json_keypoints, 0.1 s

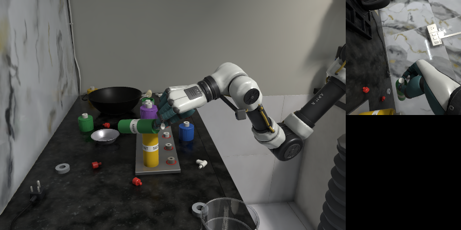R 590 -358 197, 50 -49 -72, 86 36 36, 3, tips 16 34 124, 16 60 125, 7 45 63, -10 43 56, -22 42 51. Base. Camera 904 256 503, -46 -81 -37, -87 50 0
{"arm": {"points": [530.2, -299.5, 283.1, 579.9, -362.3, 193.0, 600.1, -354.0, 201.3], "thumb": [15.9, 34.5, 123.5], "index": [15.6, 60.3, 124.8], "middle": [6.8, 45.3, 63.0], "ring": [-10.1, 43.4, 55.6], "little": [-22.0, 42.0, 51.0]}, "base": [0.0, 0.0, 0.000]}

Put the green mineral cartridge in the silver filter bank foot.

{"arm": {"points": [516.6, -336.3, 322.5, 567.9, -398.9, 233.3, 584.9, -396.2, 243.5], "thumb": [20.2, 68.3, 106.5], "index": [22.9, 26.4, 105.9], "middle": [6.7, 45.1, 63.2], "ring": [-10.3, 43.7, 55.4], "little": [-21.6, 42.0, 51.0]}, "base": [0.0, 0.1, 0.000]}
